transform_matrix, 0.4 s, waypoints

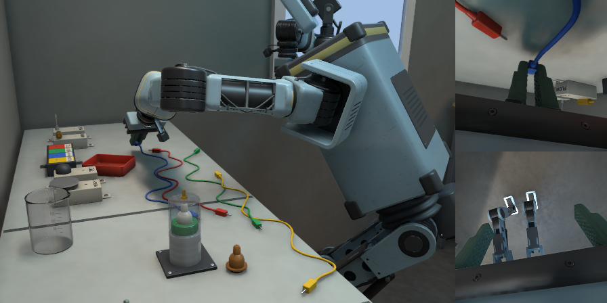R 322 -174 1018, 0 0 -100, 0 -100 0, 110. L 638 256 901, 61 -27 -74, 45 89 5, 11. Base. Camera -265 1306 1273, 46 -84 -29, -87 -48 1
right matrix: 1.000 -0.001 -0.001 0.322 -0.001 -1.000 0.000 -0.174 -0.001 0.000 -1.000 1.018; gripper: 0.110
left matrix: -0.646 0.453 0.614 0.638 0.368 0.890 -0.269 0.256 -0.668 0.053 -0.742 0.901; gripper: 0.011
base: 0.000 0.000 0.000

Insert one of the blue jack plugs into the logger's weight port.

right matrix: 1.000 -0.001 0.001 0.322 -0.001 -1.000 0.000 -0.174 0.001 0.000 -1.000 1.019
left matrix: -0.613 0.605 0.509 0.644 0.602 0.774 -0.195 0.273 -0.512 0.187 -0.839 0.947; gripper: 0.000
base: -0.001 0.000 0.000
